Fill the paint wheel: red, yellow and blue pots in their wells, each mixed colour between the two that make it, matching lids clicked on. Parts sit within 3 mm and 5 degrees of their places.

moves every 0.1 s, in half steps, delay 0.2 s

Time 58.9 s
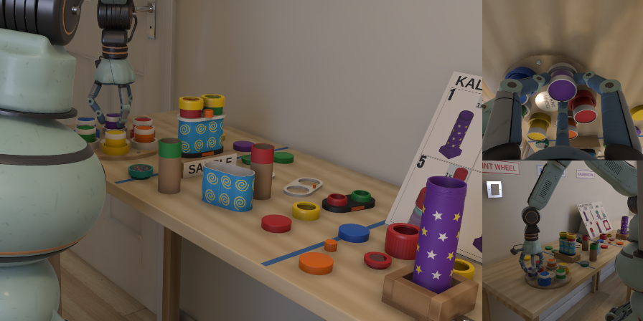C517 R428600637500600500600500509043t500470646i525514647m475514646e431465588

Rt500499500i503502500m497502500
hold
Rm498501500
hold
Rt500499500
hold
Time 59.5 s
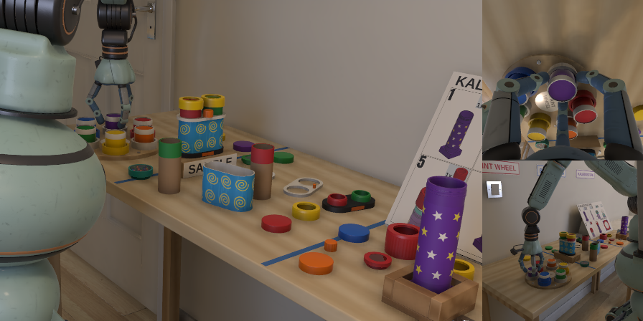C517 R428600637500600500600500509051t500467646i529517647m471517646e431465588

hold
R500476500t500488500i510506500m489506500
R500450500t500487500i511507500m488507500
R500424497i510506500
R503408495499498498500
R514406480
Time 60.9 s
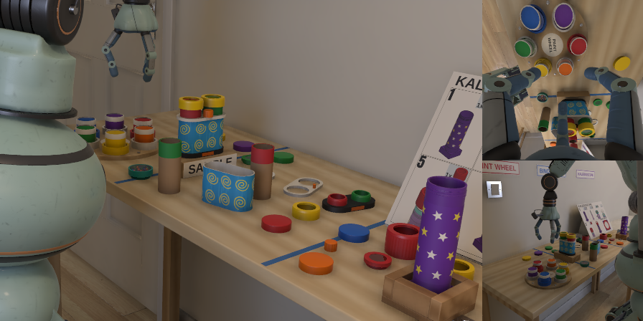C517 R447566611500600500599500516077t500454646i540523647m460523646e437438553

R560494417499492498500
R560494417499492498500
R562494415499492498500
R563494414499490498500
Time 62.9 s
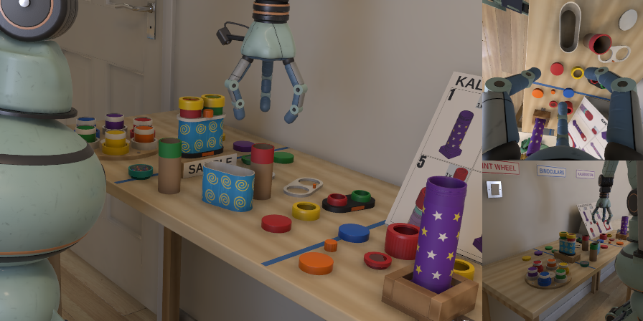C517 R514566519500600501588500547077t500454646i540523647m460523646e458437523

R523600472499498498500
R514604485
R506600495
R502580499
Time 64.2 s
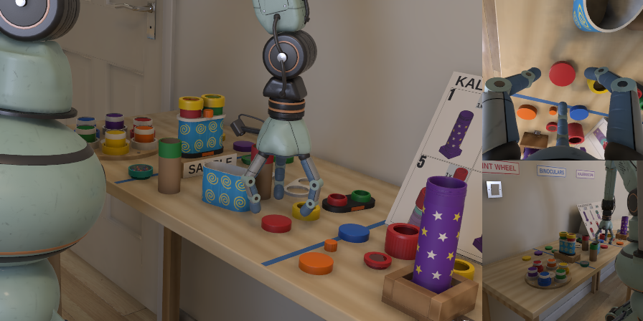C517 R520601512500600500587500549073t500456646i539522647m461522646e488458520

R500526500t500504500i495498500m504498500
R500518500t500504500i496497500m504498500
R500510500t500504500i496497500m504498500
Rt500504500i496497500m504498500
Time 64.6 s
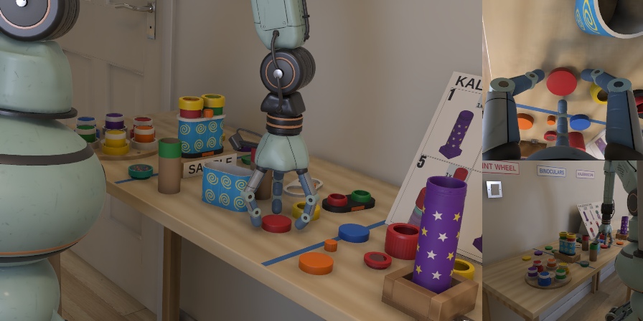C517 R519607512500600500587500549063t500461646i534520647m466520647e491462520

Rt500504500i495498500m504498500
Rt500504500i495498500m504498500
Rt500504500i495498500m504498500
Rt500504500i496497500m504498500
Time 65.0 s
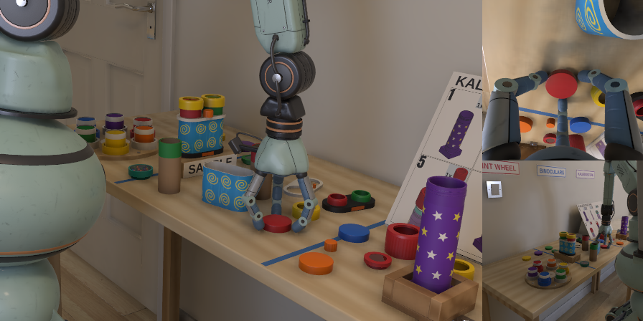C517 R519607512500600500587500549053t500466646i530517647m470517647e492462520

Rt500499500i495497500m500499500
Rt500511496i484491494m515491494
R500498500t500524490i470483484m530482484
R500476500t500534482i461478472m540477472
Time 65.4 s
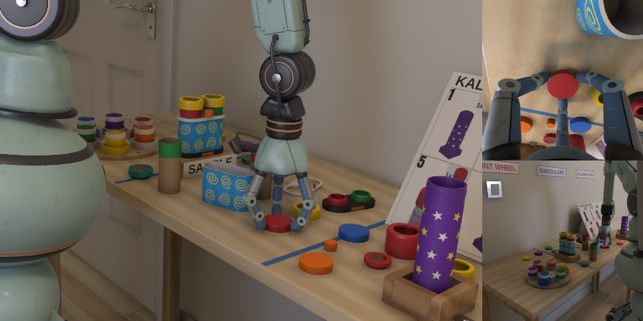C517 R519607512500600500587500549048t500468646i527515647m472516647e492462520

R498450501t500534483i463478473m539478473
R497422500i463478475
R498404501t500532484i464477475
R492396509
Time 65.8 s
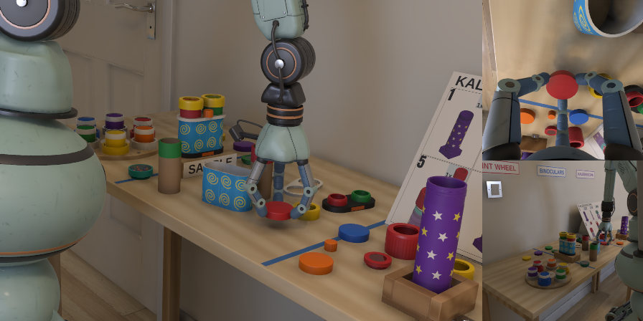C517 R519597512501600500587500549044t500469645i525515645m473515646e484455521

R486398520
R476406539
R466420555
R458438570
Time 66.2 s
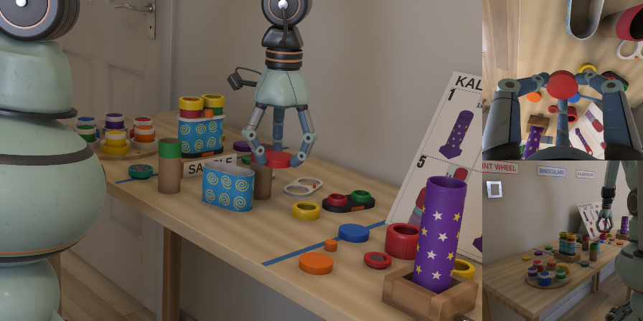C517 R516575517501600500587499549044t500469645i525515645m474515646e466441523

R450456583
R446476588
R443488591
R442494592
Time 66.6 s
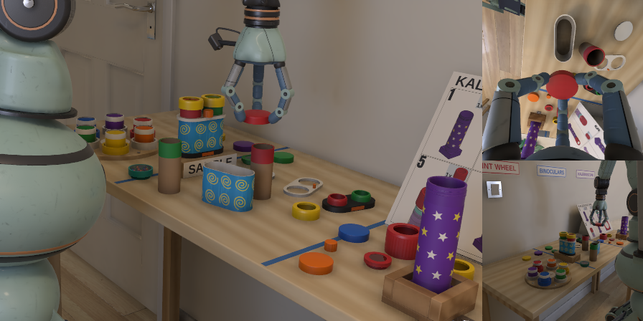C517 R505564534501600499587500549044t500469645i525515645m474515646e450434528

R442496595
R442498595
R445500592
R443498593i464477476m538477474
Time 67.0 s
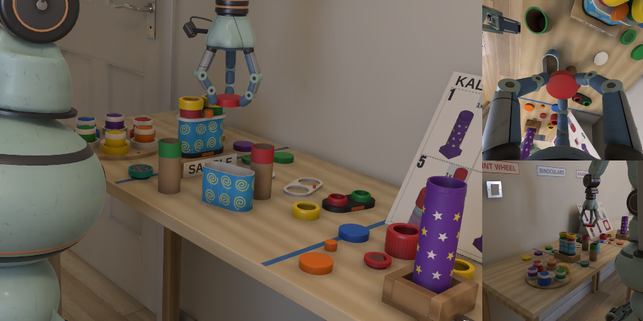C517 R493563554501600499587500549044t500469645i525515645m474515646e443432531

R442498595
R442498595
R442498595
R442498595
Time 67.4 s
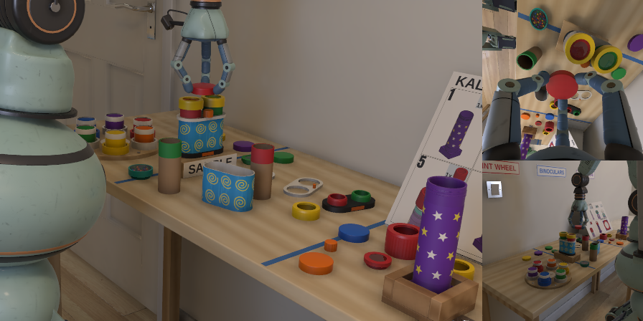C517 R480562574501600499587500549044t500469645i525515645m474515646e441433535

R442498595
R442498595503498503500
R442500595
R443500593
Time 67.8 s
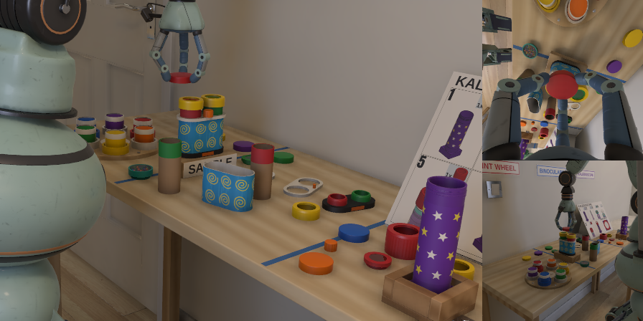C517 R467561595501600499587500549044t500469645i525515645m474515646e440435542

R442502595
R443512593
R443526591i465477476m537476474
R450548580
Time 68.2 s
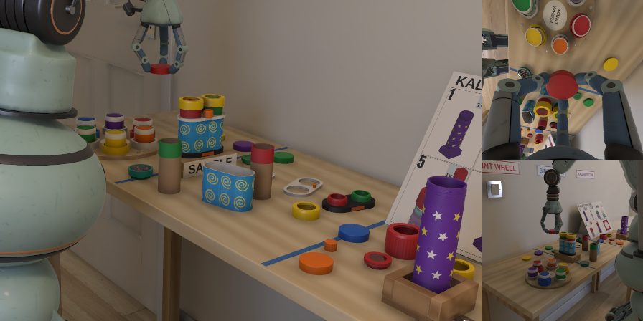C517 R455562615501600499587500550044t500469645i525515645m474515646e439439554

R458568568
R472586547
R485594529
R495582512
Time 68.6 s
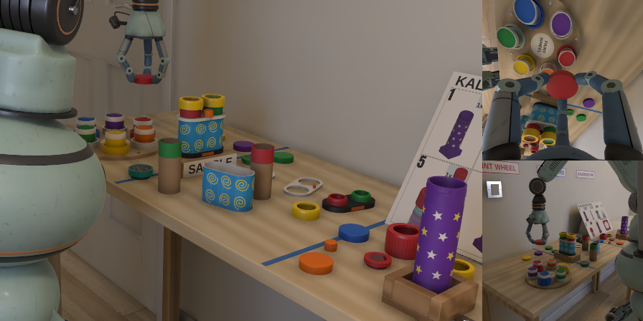C517 R445576629500600499587500550044t500469645i525515645m473515646e438449570

R498558501
R500532497
hold
hold
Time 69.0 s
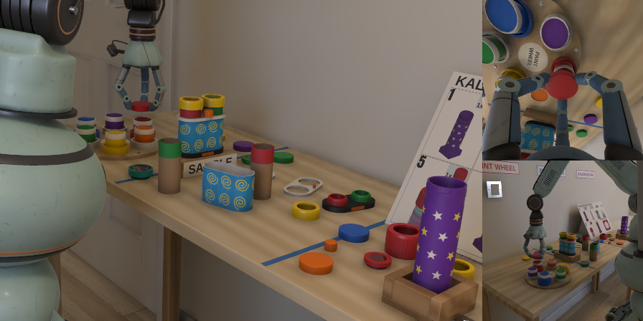C517 R445589631500600499587500550044t500469645i525515645m473515646e439457578

hold
R503508503i466476476
R504518505502500499500
R503524503
R501526502
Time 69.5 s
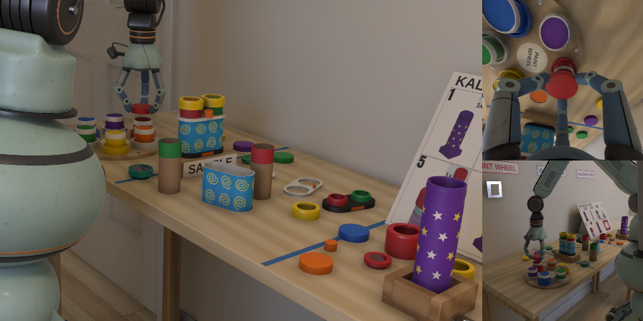C517 R445590631500600500587500550044t500469645i525515645m473515646e440458580

R501522502
R500518500
R500516500
R500518500
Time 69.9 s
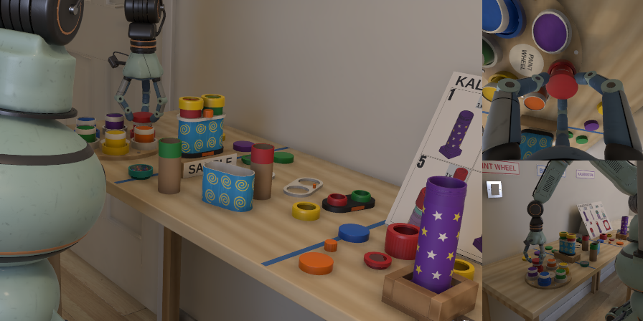C517 R445595631501600500587499550044t500469645i525514645m473515646e440461582

R500520500
R500524500
R500526500i463479475m538478475
R500528500
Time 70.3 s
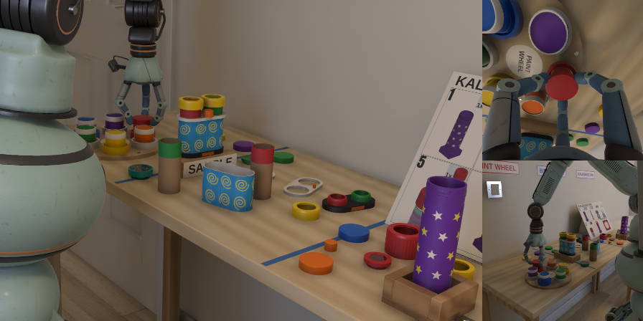C517 R445597631501600500587499550044t500469645i526514645m474515645e440462583

R500526500500500500500
hold
R500514500
R499504498
R499494498
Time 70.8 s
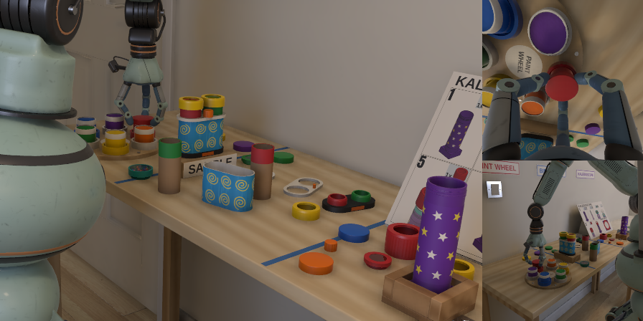C517 R445597631500600501587499549044t500469645i525514645m474516645e440462583

R500486500
R500484500
R500488500
hold
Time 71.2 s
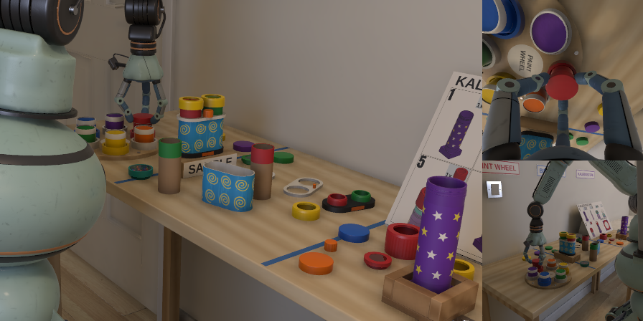C517 R445595631500600500587499550044t500469645i525514645m474516645e440460582

hold
hold
R500508500
R500516500
R500516500
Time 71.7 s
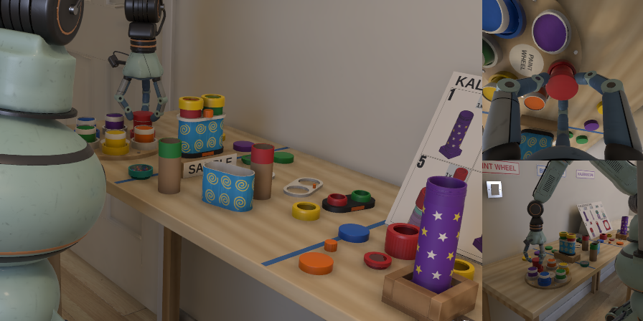C517 R445594631500600501587499550044t500469645i525514645m474516645e440460582

R500510500
R500506500
hold
hold
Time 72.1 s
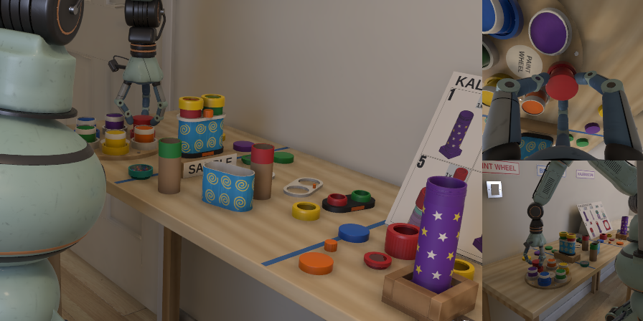C517 R445597631500600500587499550044t500469645i525514645m474516645e440462583

R502502499t500517494i479488490m521487490
Rt500501500i499500500m501500500
R500502500t500498500i501501500m498501500
Rt500497500i502501500m497502500
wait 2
R499476498t500494500i506504500m495503500
